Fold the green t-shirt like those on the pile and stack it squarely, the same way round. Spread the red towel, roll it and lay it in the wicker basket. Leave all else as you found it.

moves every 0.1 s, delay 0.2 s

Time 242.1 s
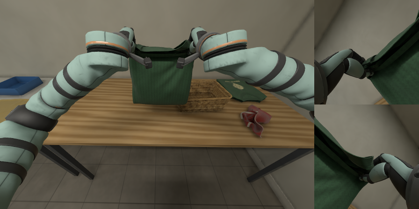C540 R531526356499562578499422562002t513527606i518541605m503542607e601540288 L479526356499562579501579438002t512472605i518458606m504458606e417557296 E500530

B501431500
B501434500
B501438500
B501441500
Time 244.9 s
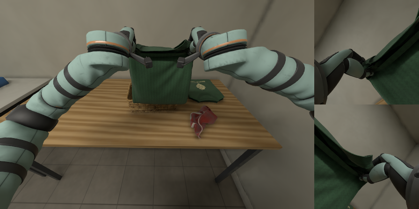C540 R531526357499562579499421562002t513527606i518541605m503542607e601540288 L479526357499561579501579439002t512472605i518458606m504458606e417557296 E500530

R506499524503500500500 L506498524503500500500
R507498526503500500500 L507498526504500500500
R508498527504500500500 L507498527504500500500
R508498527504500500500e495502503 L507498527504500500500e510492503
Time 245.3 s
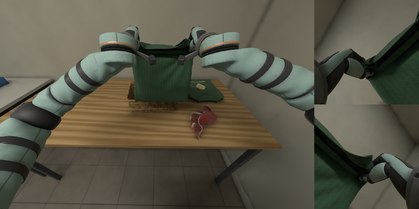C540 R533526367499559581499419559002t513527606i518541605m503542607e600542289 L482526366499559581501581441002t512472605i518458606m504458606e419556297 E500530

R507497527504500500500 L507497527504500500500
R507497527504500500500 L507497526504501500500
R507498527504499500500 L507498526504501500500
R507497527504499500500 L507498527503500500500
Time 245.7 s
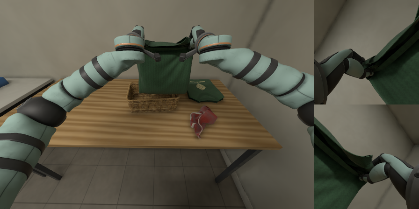C540 R537526380499555584499416555002t513527606i518541605m503542607e598543290 L485525379498554584501584446002t512472605i518458606m504458606e424553299 E500530

R508497527504500500500 L507497527503500500500
R507497526504500500500e486500507 L508498527504500500500
R506497523504500501500e485499508 L507497524504500500500
R505497520503500501500 L505497519503500500500
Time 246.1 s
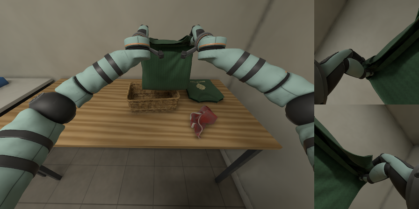C540 R540526393499551586499414551002t513527606i518541605m503542607e593544292 L488525392498551586501586449002t512472605i518457606m504458606e432550300 E500530

R504497513502500500500 L503498513
R501497507502500500500 L502498507502501500500
R500498502 L500498501
hold
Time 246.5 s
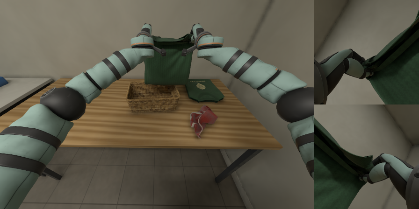C541 R543525401498548588499412548002t513527606i518541605m503542607e589543294 L491525401498548588501588452002t512472605i518457606m504458606e440547300 E500530

hold
L499498498
hold
hold
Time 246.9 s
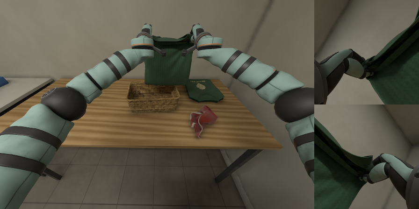C541 R543525402498547588499412547002t513527606i518541605m503542607e588544295 L491525401499547588500588453002t512472605i518457606m504458606e441547300 E500530

R499497497
L499498497
hold
hold
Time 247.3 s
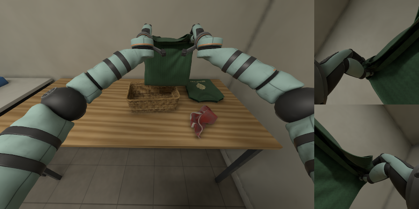C541 R543525402498547588499412547002t513527606i518541605m503542607e588544295 L491525401499547588500588453002t512472605i518457606m504458606e441547300 E500530

hold
hold
hold
hold
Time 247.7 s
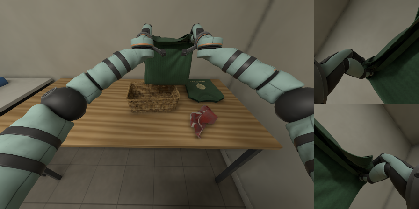C541 R543525402498547588499412547002t513527606i518541605m503542607e588544295 L491525401499547588500588453002t512472605i518457606m504458606e441547300 E500530

hold
hold
hold
hold
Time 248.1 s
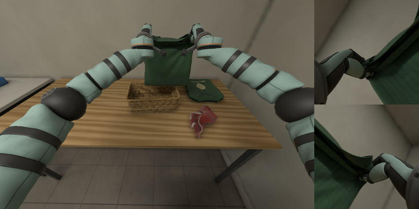C541 R543525402498547588499412547002t513527606i518541605m503542607e588544295 L491525401499547588500588453002t512472605i518457606m504458606e441547300 E500530

hold
hold
hold
Re499487498
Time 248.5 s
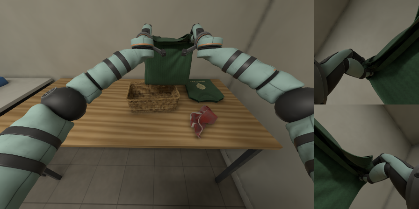C541 R543525402498547588499412547002t513527606i518541605m503542607e588544295 L491525401499547588500588453002t512472605i518457606m504458606e441547300 E500530

Re499478497
Re498474495
R499498497e496474495
Re494474495
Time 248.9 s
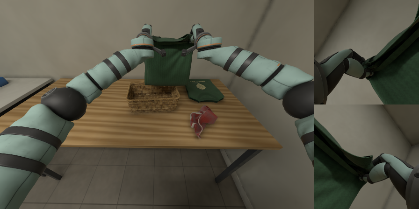C541 R543525402498547588500412547002t513527606i518541605m503542607e588539294 L491525401499547588500588453002t512472605i518457606m504458606e441547300 E500530

R499499498e490476496 Le504501501
Re488476496 Le502496500
Re487478496
Re485479496
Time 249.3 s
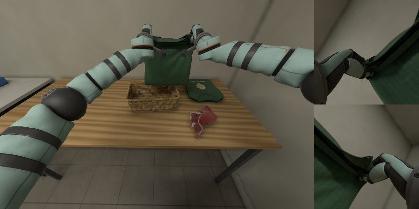C541 R542525402498547588500412547002t513527606i518541605m503542607e587527291 L491525401499547588500588453002t512472605i518457606m504458606e441548300 E500530

Re487485497
R500498498
hold
hold
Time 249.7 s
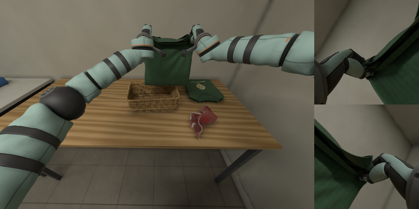C540 R543525402498547588500412547002t513527606i518541605m503542607e583517289 L491525401499547588500588453002t512472605i518457606m504458606e440546300 E500530

R500498498
hold
Le501490500
L500498497e498480498
Le499476497
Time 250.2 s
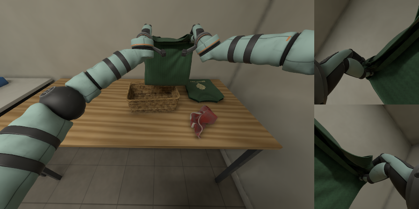C541 R543525402498547588500412547002t513527606i518541605m503542607e582517288 L491525401499547588500588453002t512472605i518457606m504458606e440546300 E500530

L499498498e501476496
Le502477495
Le505477495
Le506479494
